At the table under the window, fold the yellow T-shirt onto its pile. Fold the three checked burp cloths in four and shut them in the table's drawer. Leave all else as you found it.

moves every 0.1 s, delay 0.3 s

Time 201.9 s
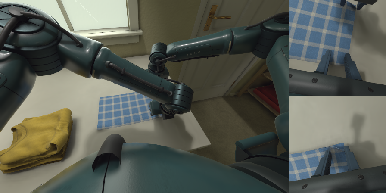C549 R508603351495598520597500523032e579527318 L514603318490588546598501521032e452520295 E486549

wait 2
R500501500
R500502500 L500501501
R500503501 L500502501
R500503501 L500503501
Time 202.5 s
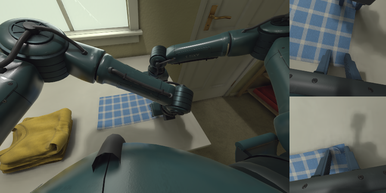C549 R508605351495598520597500522032e579528318 L515605318490588545598500522032e452525296 E486549

R500503501 L500503501
R500504500 L500503501
L500503501
R500503500
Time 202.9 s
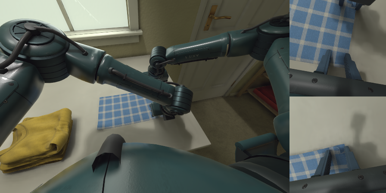C549 R508606352495598520597500522032e579529318 L515605319490588546598500521032e453525296 E486549

hold
L499503501
hold
hold
R500503500499500500493 L499503501500500500493
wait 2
R501504500500500500493 L499503500499499501493
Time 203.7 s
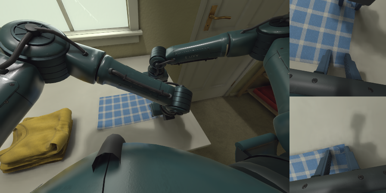C549 R508606352495598521597500522032e579529319 L515605319490588546598500521032e452526296 E486549

hold
R500503500500501500493 L499503499499500501493
hold
R500503500500500500495 L500503500500500500495
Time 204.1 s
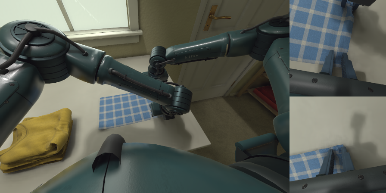C549 R508606352495598520597500522019e579529319 L515605319490588546598500522018e452526296 E486549

hold
R501503501499500500497 L499504499499500500497
hold
hold
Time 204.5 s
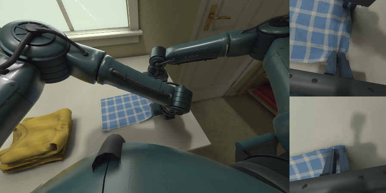C549 R508606352495598521598500522009e579529319 L515605319490588546598500522008e453526296 E486549

L500503499
R501504501500500500497 L500503499499500501497
hold
R501503501 L500504499
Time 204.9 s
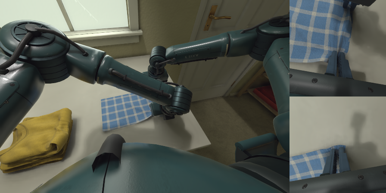C549 R508606352495598520598500522008e579529319 L515605319490588546598500522006e452526296 E486549

hold
hold
R501503501500500499497
hold
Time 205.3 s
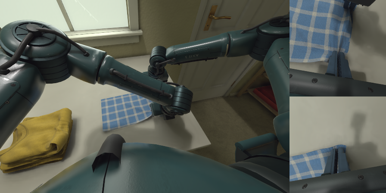C549 R508606352495598520598501522002e579529319 L515605319489588546598500522004e453526296 E486549

hold
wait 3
R500500501 L499500499499500499500
R499496501 L498496499
R498491500501500499500 L498491499499500499500
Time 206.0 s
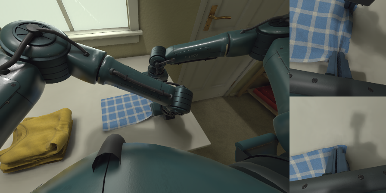C549 R508606352495598520598500522002e579529319 L515605319489588546598500522004e453526296 E486549

R498487500 L498487499500500499500
R497485500501500499500 L498486499500501498500
R497486500501501499500 L497486500
R497487500 L498487499500500499500
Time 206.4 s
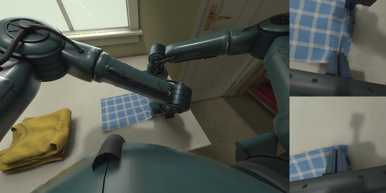C549 R507602351497598520598499522002e579527318 L514602319491588546598499522004e450524296 E486549

R498489500500500499500 L498489499500500499500
R499492500 L498492500
R499494500500500499500 L499494500
hold
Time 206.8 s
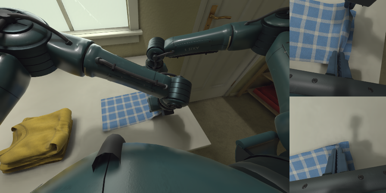C549 R506597351498598521598498521002e578525318 L513597319493588546598497521004e448522296 E486549

L500499500
hold
hold
R501504500 L501504500
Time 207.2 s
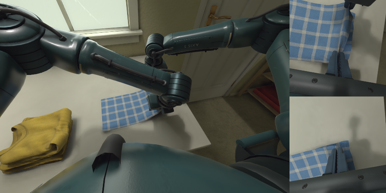C549 R506595351499598521598497521002e577524318 L513595319493589546598497521004e446520295 E486549

R502508501500500501500 L502508500
R503513501 L503513500500499501500
R504515501500499502500 L503516500500499502500e512505500
R504515501 L503516500e511506500
R504513501 L503513500500500501500
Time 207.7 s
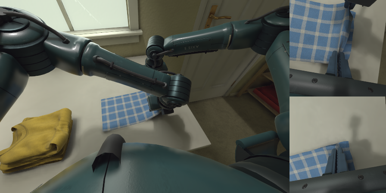C549 R507597351498598521598497521002e578525318 L513597319493589546598497521004e447521296 E486549

R503510500500500501500 L502510500
R502507501 L501507500
R501504500 L501504500
hold
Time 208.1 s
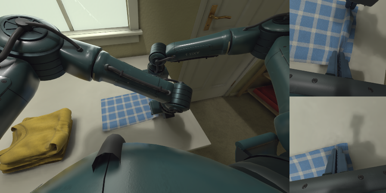C549 R508603352496598521598499522002e579528318 L515603319491588546598499522004e451524296 E486549

R500500500
L500500500500499501500
hold
L500500500500500500500
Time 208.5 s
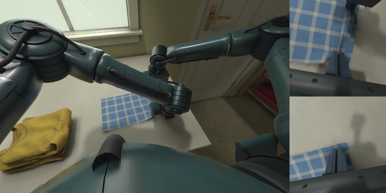C549 R509605352496598521598500522002e580529318 L515605319491588546598499522004e452525296 E486549

hold
R500500500500500500538
R501499500
R503498500
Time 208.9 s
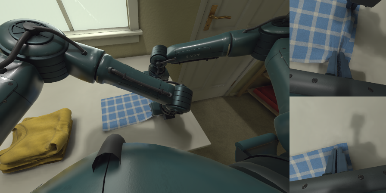C549 R509604352496598521598500522002e580529318 L515605319490588546598500522004e452525296 E486549

R503496500
R502494499
R500493499
R500493499
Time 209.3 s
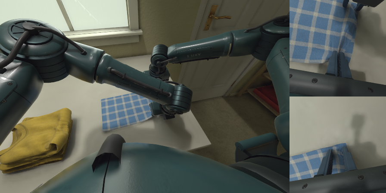C549 R510604352496598521598500522028e581529318 L515605319490588546598499522004e452525296 E486549

R499494499
R499494498
R498495499
R498496499
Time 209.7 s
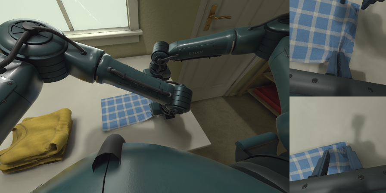C549 R510601351496598521598500522040e581527317 L515605319490588546598499522004e452525296 E486549

hold
hold
hold
R500501496499500500500
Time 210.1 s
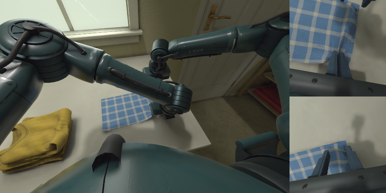C549 R509599351496598521598500522040e581526317 L515605319490588546598499522004e452525296 E486549

R499503492498500500500e499497500
R499506490498500500500
R498508490498500500500
R499509492498500500500
R499509496
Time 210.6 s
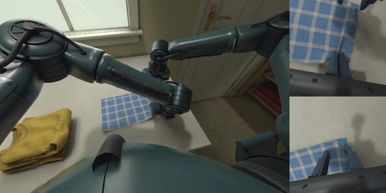C549 R509600349496598519598500522040e581526317 L515605319490588546598500522004e452525296 E486549

R499508498
R499506499
R500503500
hold
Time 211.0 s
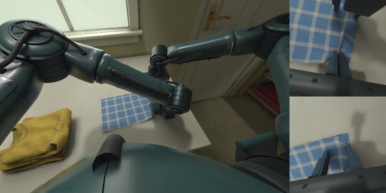C549 R508604346496598517598500522040e581527318 L515605319490588546598499522004e452525296 E486549

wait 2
R500501500
R500503500
R500504500
R500504501
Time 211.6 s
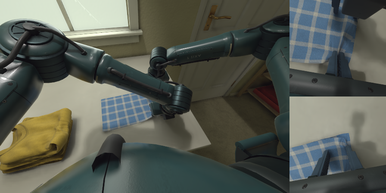C549 R508605346496598517598500522040e580528318 L515605319490588546598499522004e452525296 E486549

R500504501499500500497
hold
hold
hold
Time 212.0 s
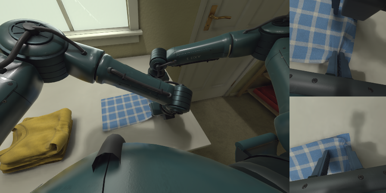C549 R508606346496598517598500522040e580529318 L515605319490588546598499522004e452525296 E486549

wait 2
R500504500500500501493
hold
R500503500500500500493
R499504500500499500493
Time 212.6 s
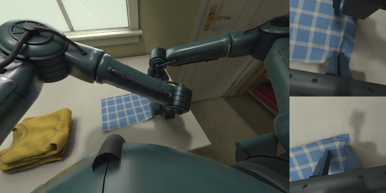C549 R508606346496599517598500522037e580529318 L515605319490588546598499522004e452525296 E486549

hold
R500504499499500501493
hold
R500504500500500500493
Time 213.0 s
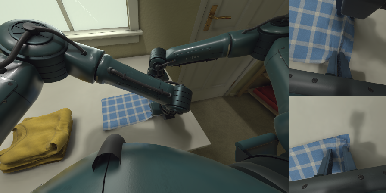C549 R508606346496598517597500522024e580529318 L515605319490588546598499522004e452525296 E486549

R500504500500500500500
R500504499499500500496
hold
R500504500500500501497
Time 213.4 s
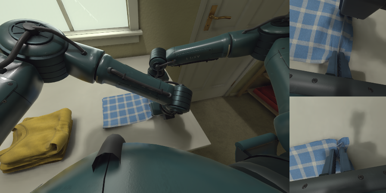C549 R508606346496598517598500522011e580529318 L515605319490588546598499522004e452525296 E486549

hold
R502504500
R502504500499500499500
hold
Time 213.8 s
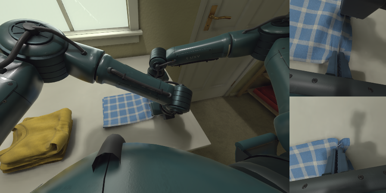C549 R508605346495598517598501522003e580529318 L515605319490588546598499522004e452525296 E486549

R501505500
hold
R501504500
hold
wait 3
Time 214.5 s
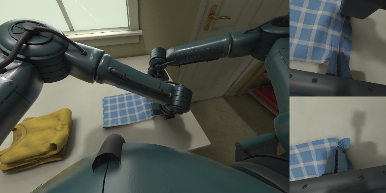C549 R508605346495598517597501522003e580529318 L515605319490588546598499522004e452525296 E486549

R502504500
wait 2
R501501500 L500497500
R500497500 L499493500
R499493500500500498500 L498489500500500499500
R497489500 L497487500
R496485500501501498500 L496486500500500499500
R497485500 L497486499500501499500
R497487499500500499500 L497487499
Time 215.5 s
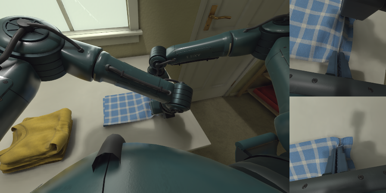C549 R507604346496599517597500522002e579528318 L515602319491588546598499522004e451524296 E486549

R497489499500500499500 L498488500500500499500
R498491500 L499492500
R499494500500500499500 L499495500
R500497500 L499497500
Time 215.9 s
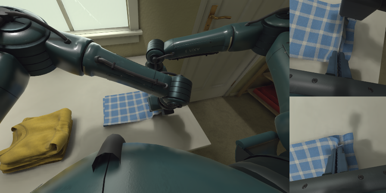C549 R506598346499598517598498522002e578525318 L513596319492588546598498521004e447521296 E486549

hold
L500500500
hold
R500501500
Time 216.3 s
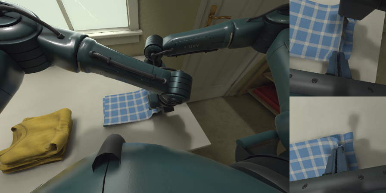C549 R506595345500598517598496522002e577523318 L513593319493588546598497521004e446519295 E486549

R500503500 L501503500
R500506500500500501500 L502507500
R501509500 L503511501500500501500
R501511500500500501500 L504514501e510504500
R501511500500500502500 L504515500500500501500e510505500
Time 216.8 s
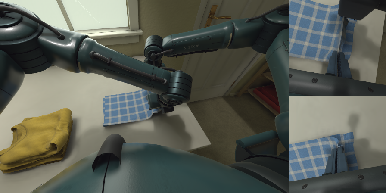C549 R506596345500598517598496522002e577524318 L513594319493588546598497521004e446520295 E486549

R501512500 L503514500500500501500
R501511500500500501500 L503513500500500501500
R500509501500500501500 L503511501
R500507501 L502509501500500501500
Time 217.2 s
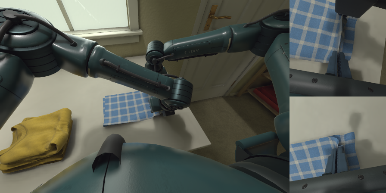C549 R506600345498598517598499522002e578526318 L514600319491588546598498521004e450522295 E486549

R500505500500500501500 L502506500e501511502
R501504500 L501503500e498509502
Le498504501
hold
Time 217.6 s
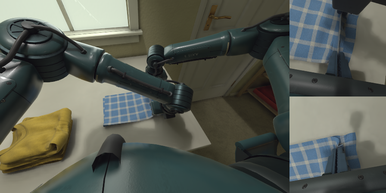C549 R506603346496598517598500522002e578528319 L515604320490588546598500521004e452525296 E486549

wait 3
R500498501500500500540
R501496501500500500540
R502493501500500500538
R503491501
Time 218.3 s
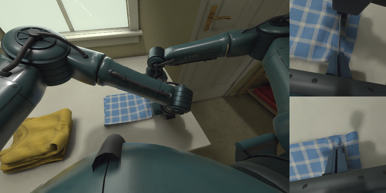C549 R506605346496598517598500522002e579529318 L516605319490588546598500521004e452528296 E486549

R503491502
R503491502
R502492502
R501493502
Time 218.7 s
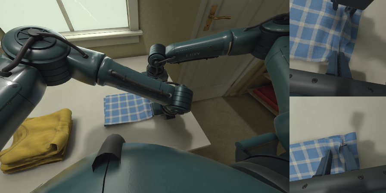C549 R507602346496598517598500522033e580528318 L516605319490588546598500521004e452528296 E486549

R501494502
R501496502
R501498501
hold
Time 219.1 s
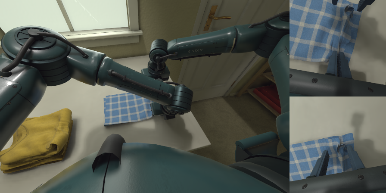C549 R508598347496598517598500522044e581526317 L516605319490588546598500521004e452528296 E486549

hold
hold
R502503501499500500503
R504507503498500501500
R505511504497500502500
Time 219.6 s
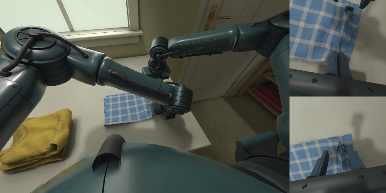C549 R508597347496598517598500522044e581526317 L516605319490588546598500521004e452528296 E486549

R504512503497500502500
R502512502
R501512500
R500510499
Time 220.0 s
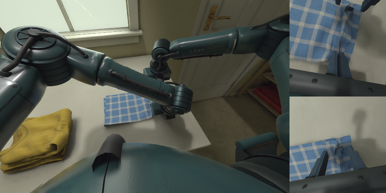C549 R510601349494599514598503522047e582528317 L516605319490588546598500521004e452528296 E486549

R500507499
hold
R500501500
hold
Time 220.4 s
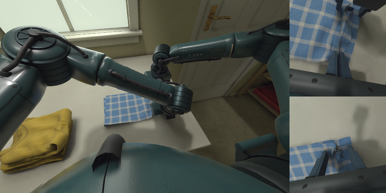C549 R510605349494599513598503522047e582530317 L516605319490588546598500521004e452528296 E486549

hold
R500501500
R500502500
R500503501
R499504501
R499505500
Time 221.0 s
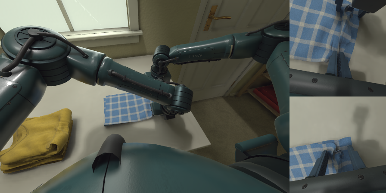C549 R510606349494599513598503522047e582531317 L516605319490588546598500521004e452528296 E486549

R500505500
hold
R500504500
hold
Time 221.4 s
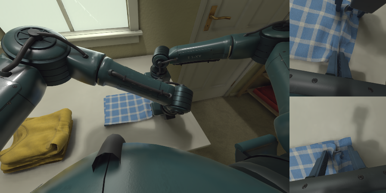C549 R510606349494599513598503522047e582531318 L516605319490588546598500521004e452528296 E486549

hold
R500504500499500501493
hold
R500504500500500501493
hold
R500504499499500500493
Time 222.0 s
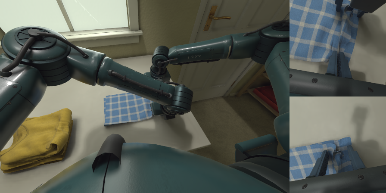C549 R510606349495599513598502522041e582531318 L516605319490588546598500521004e452528296 E486549

hold
R500504499499500501493
R501504499500500501500
R501504500500500500493
